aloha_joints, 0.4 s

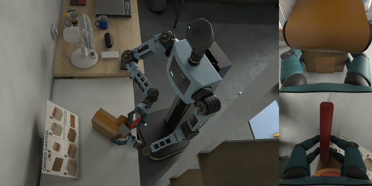R joints 55 18 -93 117 145 64 -25, 446 137 328, 82 58 0, 54 -76 36, 15, tips 19 -16 130, 19 15 130, -19 13 129, -19 -18 131. L joints 1 4 -4 65 113 -55 -31, 499 64 60, 60 -80 0, -80 -60 0, 106, tips 19 60 131, 19 -62 131, -19 -62 131, -19 60 131. Torso joints 759. Base. Camera 720 565 1489, -28 -44 -85, -92 39 10
[0.014, 0.063, -0.077, 1.130, 1.969, -0.958, -0.537, 0.95, 0.019, 0.060, 0.131, 0.019, -0.062, 0.131, -0.019, -0.062, 0.131, -0.019, 0.060, 0.131, 0.952, 0.317, -1.624, 2.045, 2.535, 1.114, -0.429, 0.13, 0.019, -0.016, 0.130, 0.019, 0.015, 0.130, -0.019, 0.013, 0.129, -0.019, -0.018, 0.131, 0.759, 0.000, 0.000, 0.000]

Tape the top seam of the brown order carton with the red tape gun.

[0.010, 0.065, -0.078, 1.140, 1.967, -0.955, -0.532, 0.81, 0.019, 0.047, 0.134, 0.019, -0.043, 0.135, -0.019, -0.042, 0.135, -0.019, 0.043, 0.134, 1.019, 0.437, -1.477, 2.176, 2.724, 1.066, -0.364, 0.00, 0.020, 0.014, 0.113, 0.018, -0.027, 0.098, -0.020, -0.027, 0.096, -0.020, 0.030, 0.093, 0.758, 0.000, 0.000, 0.000]
